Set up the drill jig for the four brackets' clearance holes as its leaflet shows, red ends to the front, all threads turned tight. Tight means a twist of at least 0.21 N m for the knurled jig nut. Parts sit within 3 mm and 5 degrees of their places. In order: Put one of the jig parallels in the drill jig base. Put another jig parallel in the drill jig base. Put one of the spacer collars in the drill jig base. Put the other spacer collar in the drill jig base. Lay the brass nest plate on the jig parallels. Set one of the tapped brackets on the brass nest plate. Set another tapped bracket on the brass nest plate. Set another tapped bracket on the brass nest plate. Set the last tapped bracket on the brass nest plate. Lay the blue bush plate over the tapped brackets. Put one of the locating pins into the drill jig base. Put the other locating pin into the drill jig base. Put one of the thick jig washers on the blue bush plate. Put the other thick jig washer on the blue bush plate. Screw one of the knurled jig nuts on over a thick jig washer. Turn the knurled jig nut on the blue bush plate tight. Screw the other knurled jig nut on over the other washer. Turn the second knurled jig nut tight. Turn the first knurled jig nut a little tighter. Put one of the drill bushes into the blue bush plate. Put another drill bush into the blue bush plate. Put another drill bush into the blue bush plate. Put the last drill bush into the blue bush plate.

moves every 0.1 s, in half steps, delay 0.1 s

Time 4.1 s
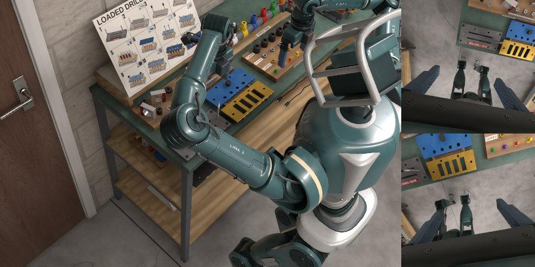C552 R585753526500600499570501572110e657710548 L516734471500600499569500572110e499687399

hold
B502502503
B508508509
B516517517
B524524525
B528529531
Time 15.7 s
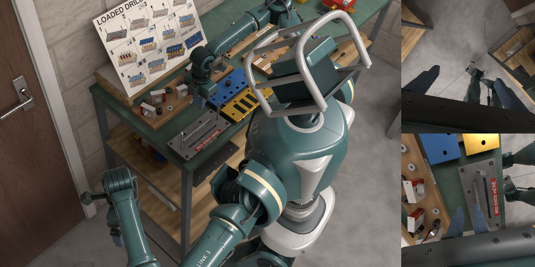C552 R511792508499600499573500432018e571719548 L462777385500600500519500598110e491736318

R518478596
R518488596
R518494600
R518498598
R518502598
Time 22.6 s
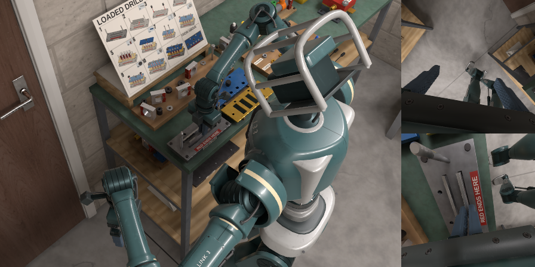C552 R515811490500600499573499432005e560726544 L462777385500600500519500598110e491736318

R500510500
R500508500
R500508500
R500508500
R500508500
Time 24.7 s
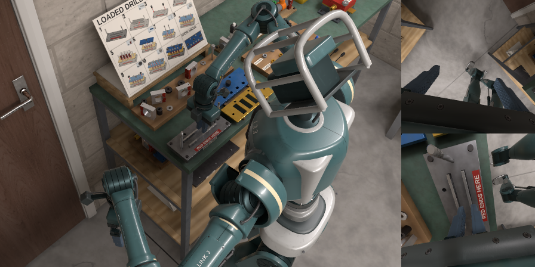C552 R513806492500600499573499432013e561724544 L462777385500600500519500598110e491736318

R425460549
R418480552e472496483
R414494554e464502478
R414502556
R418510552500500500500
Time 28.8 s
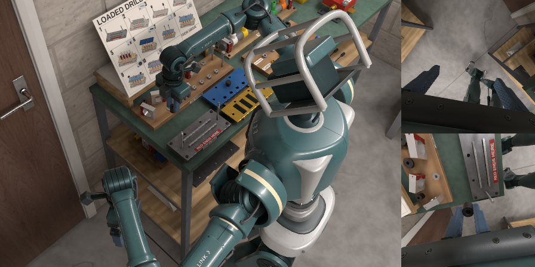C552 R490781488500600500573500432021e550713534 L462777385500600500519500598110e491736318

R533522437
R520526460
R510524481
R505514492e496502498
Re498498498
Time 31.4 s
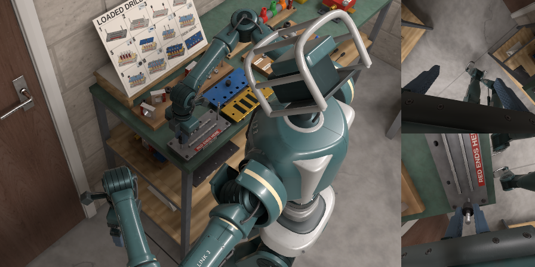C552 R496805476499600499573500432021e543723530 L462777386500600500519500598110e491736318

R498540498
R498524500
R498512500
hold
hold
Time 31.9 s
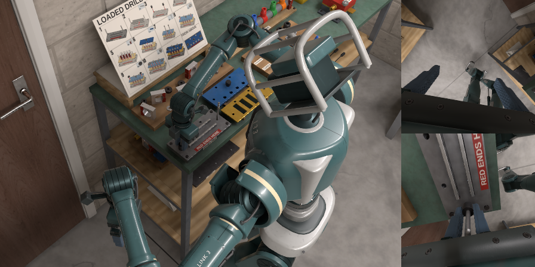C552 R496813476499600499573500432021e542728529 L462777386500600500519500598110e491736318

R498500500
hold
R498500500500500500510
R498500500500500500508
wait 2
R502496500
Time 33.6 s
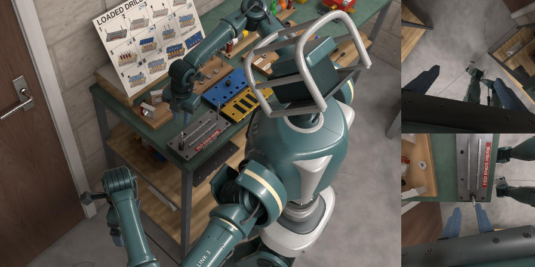C552 R495783482499600499589500454033e549714533 L462777385500600500519500598110e491736318

R493480550500462500500
R493494554500462500500
R488504555500462500500e518506516
R486510555500462500500
R482512554500462500500
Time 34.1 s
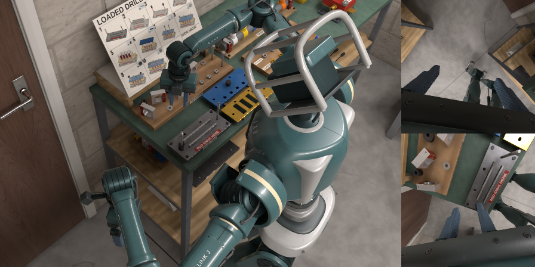C552 R492780496499600499599501489034e555715538 L462777386500600500519500598110e491736318

R479512552500462500500
R473510549502462500500
R467510545502462500500
R464510541500462500500
R460510538500462500500
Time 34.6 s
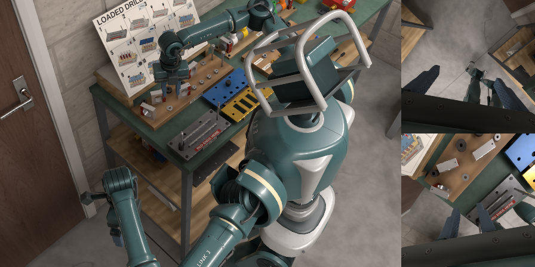C552 R485783510500600499597501525034e555719539 L462777385500600500519500598110e491736318

R458510534500462500500
R454508534500462500500
R451510529502462500500
R451512525502462502500
R451516523500462502500
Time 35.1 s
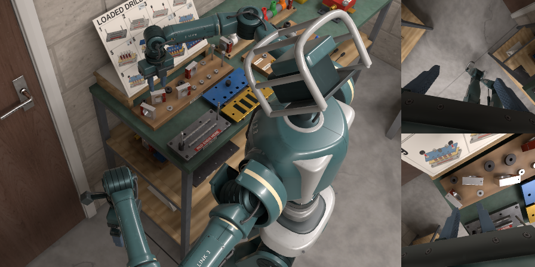C552 R472786519500600499582500557034e547724534 L462777386500600500519500598110e491736318

R453522523500462502500
R458532520502460500500
R464540516502462500500
R475542511500466502500
R485542507500470502500
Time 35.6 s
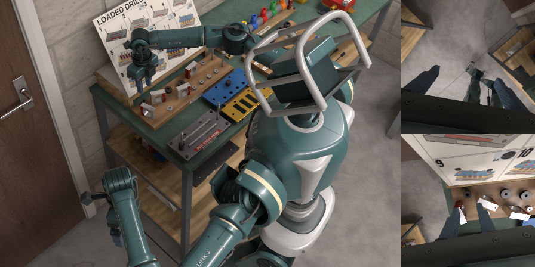C552 R461794524500600499557501582034e537731523 L462777385500600500519500598110e491736318

R494532503502476500500
R496520502502486500500
R498508500500494500500
R500504500500498500500
hold
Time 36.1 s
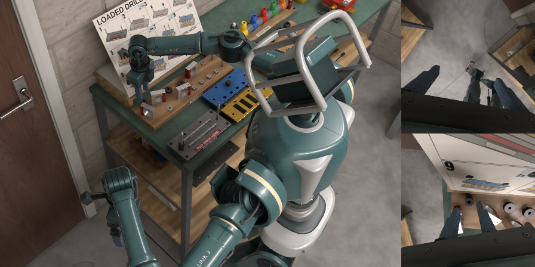C552 R460800524500600499543501590034e534735519 L462777385500600500519500598110e491736318

hold
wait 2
R500508502500500500496
R500520502
R500534502
R500542502
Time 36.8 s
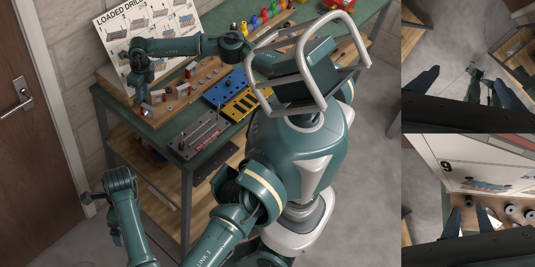C552 R460803525500600500543501590030e534736519 L462777385500600500519500598110e491736318

R500540500
R500534498
R500524500
R500514500
R500506502
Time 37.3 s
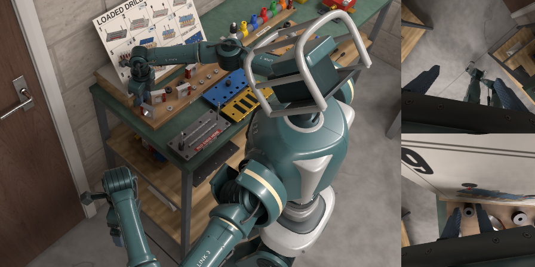C552 R460812525500600499543501590030e533742517 L462777385500600500519500598110e491736318

hold
hold
R500500500500500500483
hold
hold
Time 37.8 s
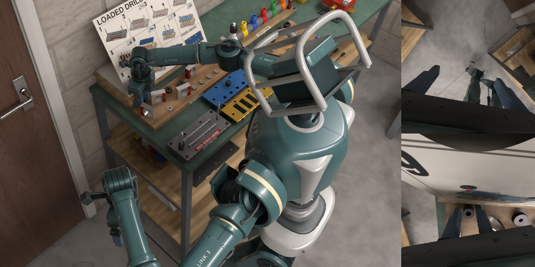C552 R460813525500600500543501590023e533742517 L462777385500600500519500598110e491736318

hold
hold
hold
R500478500
R502454498
R510426497
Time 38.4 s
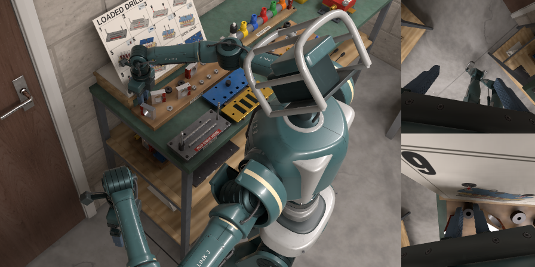C552 R460810525499600500543500590021e533741517 L462777386500600500519500598110e491736318

R523408494
R543404492
R562414486e560438562
R580434480498498500500
R595454478
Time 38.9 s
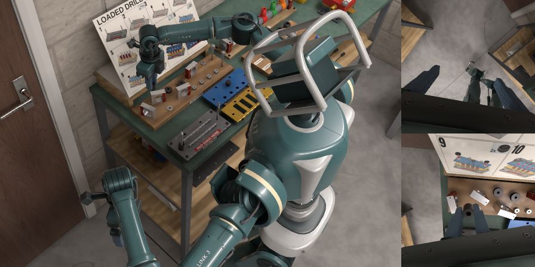C552 R471786523499600500543501590021e544727531 L462777386500600500519500598110e491736318

R603474476498498498500
R607488475498498498500
R609498475498498500500
R607500475498498500500
R607504475e582492528
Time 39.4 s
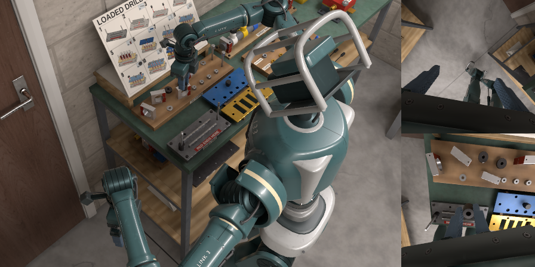C552 R499781516498600499541502591021e567721546 L462777385500600500519500598110e491736318

R605508475498498498500
R599514476
R582522480500498500500
R554528487
R527528495
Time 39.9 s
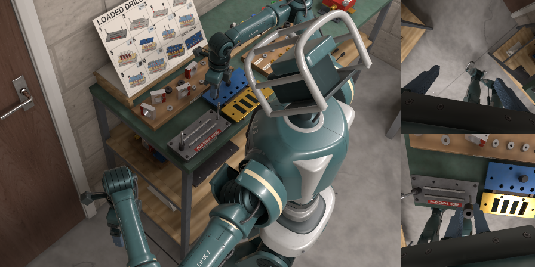C552 R525784511498600499539502592021e587721553 L462777386500600500519500598110e491736318

R508518497498500498500
R502506498
R500500500
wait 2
R500504500
R502508500
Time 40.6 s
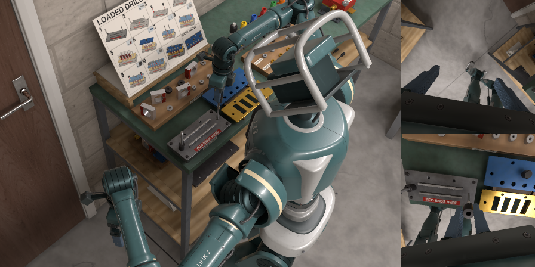C552 R527787510499600498539502592021e590723553 L462777386500600500519500598110e491736318

R502510500
R500510500
R500510500
R500510500
R500510500
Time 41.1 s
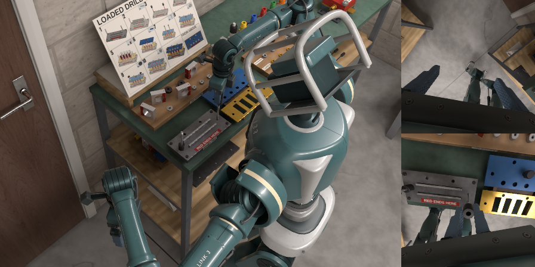C552 R527790510499600498539502592021e590724553 L462777385500600500519500598110e491736318

R500510500
R500506500
hold
hold
R500512500
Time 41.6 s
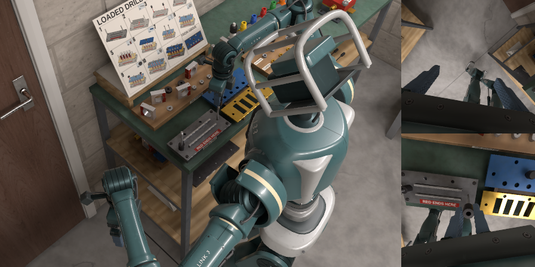C552 R527792510499600498539502592021e589725553 L462777385500600500519500598110e491736318

R500528500
R500544500
R500554500
R500558500e488518499
R500558500
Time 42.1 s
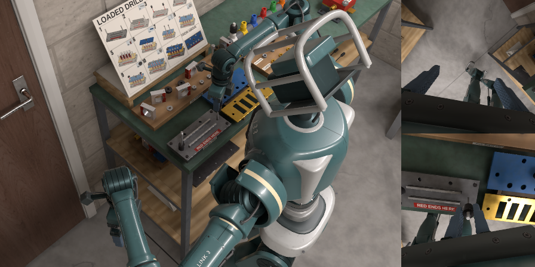C552 R527801510499600498539502592021e588729553 L462777385500600500519500598110e491736318

R500550500
R500540500
R500526500
R498512500
hold
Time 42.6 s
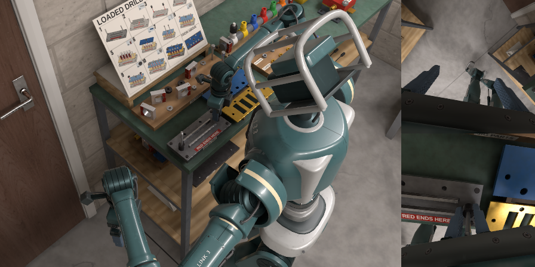C552 R527813510499600498539503592021e586734553 L462777386500600500519500598110e491736318

R500506500
hold
hold
R500500500500500500500
hold
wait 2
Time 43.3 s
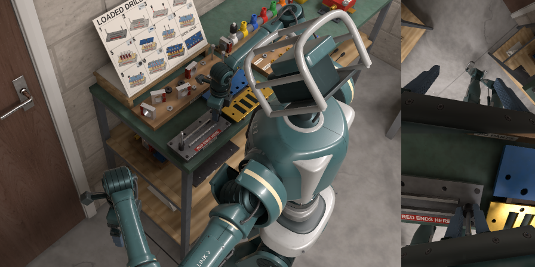C552 R527813510499600498539502592021e585734553 L462777385500600500519500598110e491736318

R500500500500500500510
R500500500500500500508
hold
hold
R500494500
R500476500
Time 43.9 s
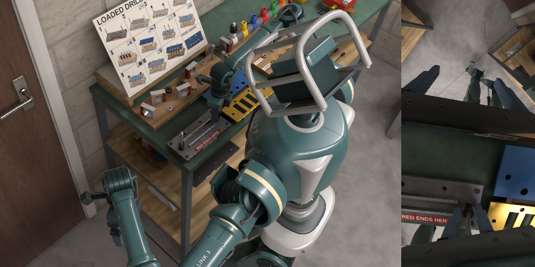C552 R527813510499600498539502592029e585734553 L462777385500600500519500598110e491736318

R502450500
R504422502
R511410509500502500496
R532414523500508500500
R556436540500516500500
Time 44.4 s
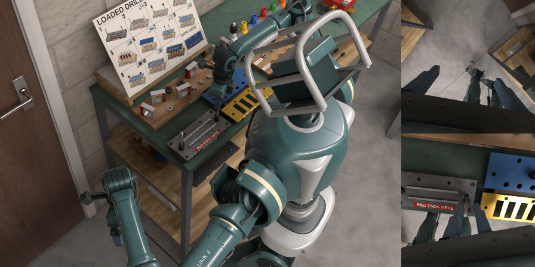C552 R529795512498600498541502591025e590728554 L462777385500600500519500598110e491736318

R580466562502522496500
R592492568500524498500
R588518563500524498500
R578530558502522496500
R564542547502520498500
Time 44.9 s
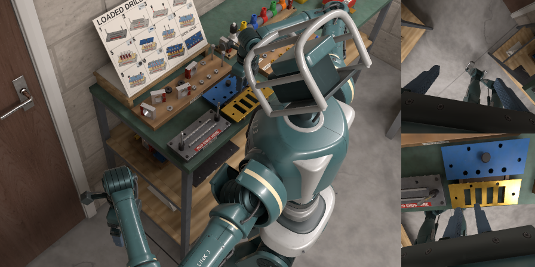C552 R550791528499600499559502581025e619729552 L462777386500600500519500598110e491736318

R545550533502518498500
R522544516500512498500
R504530504500508500500
hold
R500504500
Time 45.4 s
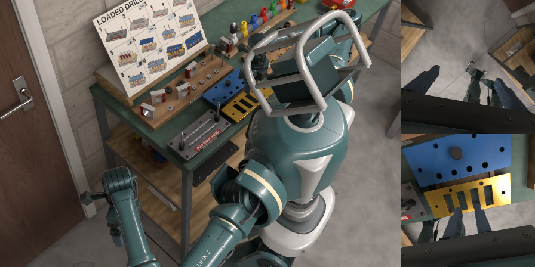C552 R558802534500600500568501573025e631733547 L462777385500600500519500598110e491736318

hold
hold
R500512502
R500528502
R500544502
R500554502
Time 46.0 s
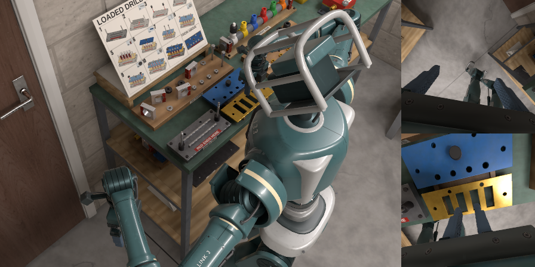C552 R558805534499600500568501573025e630733548 L462777385500600500519500598110e491736318

R500554500e485504509
R500546500e485502507
R500532500e487502505
R500520500
R500508500
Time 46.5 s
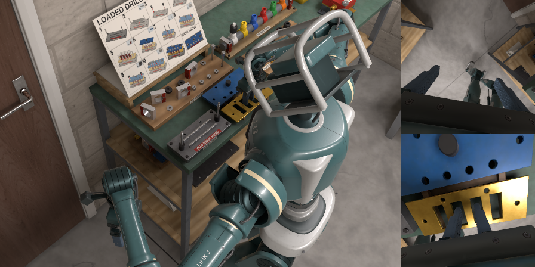C552 R558818534500600500568501573025e626735549 L462777386500600500519500598110e491736318

R500502500
hold
R500500500500500500483
hold
hold
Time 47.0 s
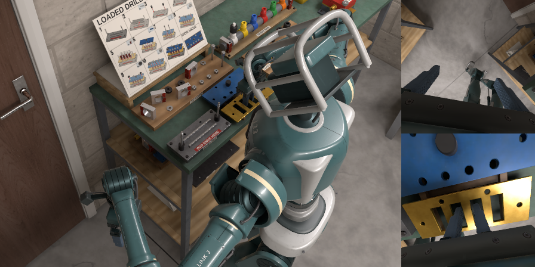C552 R558819534499600500568501573018e626735549 L462777385500600500519500598110e491736318

hold
hold
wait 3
R500480500
R498454498
R492422495
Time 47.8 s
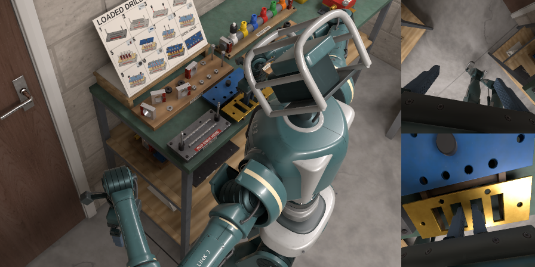C552 R558816534500600499568501573015e626735549 L462777386500600500519500598110e491736318

R489398491
R480392482
R467398472
R450414459e440466520
R437430447
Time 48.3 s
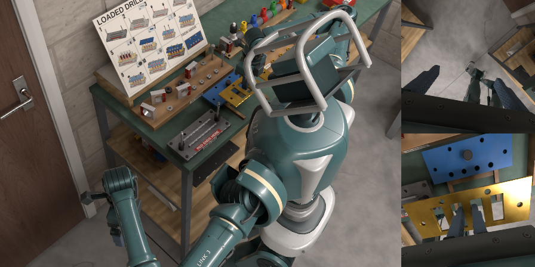C552 R552791529500600500568500573015e626731549 L462777386500600500519500598110e491736318

R426452440
R418472433
R417488429
R415494429e380478496
R415502431e379480484
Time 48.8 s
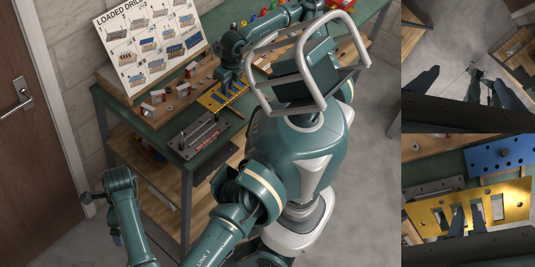C552 R531783511500600500568500573015e597722554 L462777386500600500519500598110e491736318

R418510433e388490476
R428522438e402502474
R441530450e420512474
R463532470e451516483
R481528488e482514496
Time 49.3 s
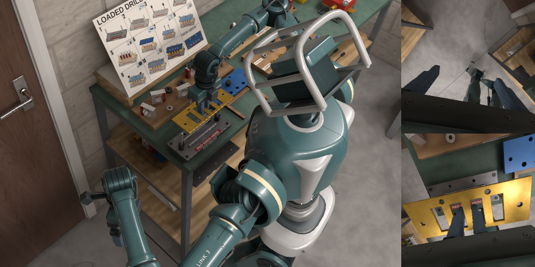C552 R513788495500600500568500573015e568721547 L462777385500600500519500598110e491735318

R494514497500500502500e496508500
R500502500500500502500e504500502
Re502496500
hold
hold
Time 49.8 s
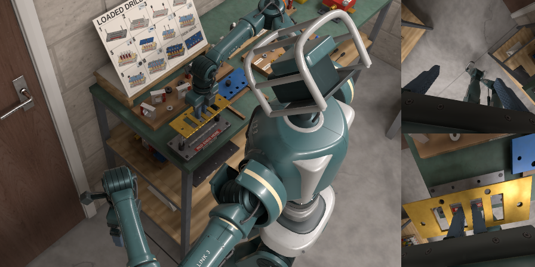C552 R512792494499600499568501573015e565723546 L462777386500600500519500598110e491736318

R500500500
R500504500
R500506500
R500506500
R500506500
R500504500
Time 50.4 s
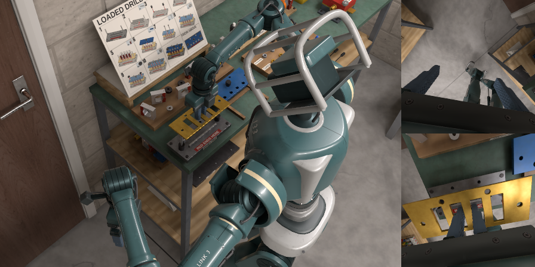C552 R512794494499600499568501573015e565724546 L462777386500600500519500598110e491736318

R500504500
R500506500
hold
R500498500
hold
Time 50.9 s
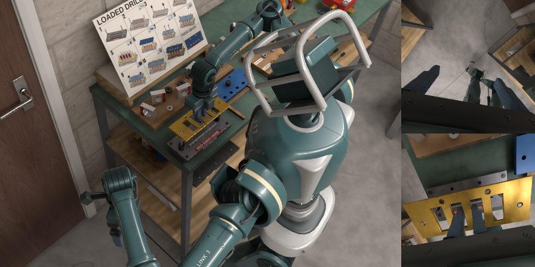C552 R511796494499600499568501573015e564725546 L462777386500600500519500598110e491736318

hold
R500510500
R500524498
R500542498
R500550500
R500548500
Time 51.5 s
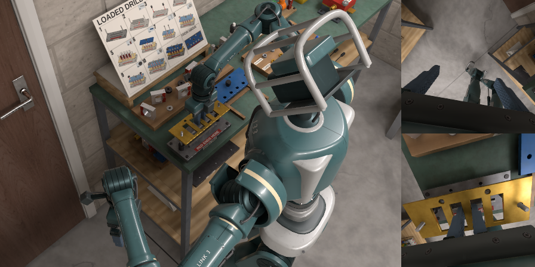C552 R511802494499600499568501573015e563728546 L462777386500600500519500598110e491736318

R500538500
R500522498
R500510498
R500500500
hold
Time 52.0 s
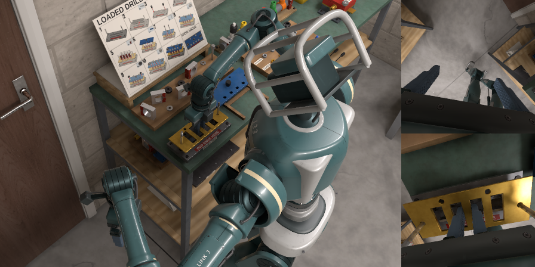C552 R511812494499600499568501573015e562734545 L462777386500600500519500598110e491736318

hold
R500500500500500500510
R500500500500500500506
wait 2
R502498500
R502480500
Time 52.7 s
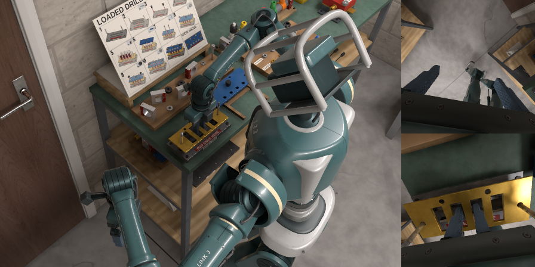C552 R511812494499600499568501573021e562734545 L462777386500600500519500598110e491736318

R500458504
R499434514500504500500
R499420526500510500500e527454511
R498430538500520498500e527456509
R497446546500532498509
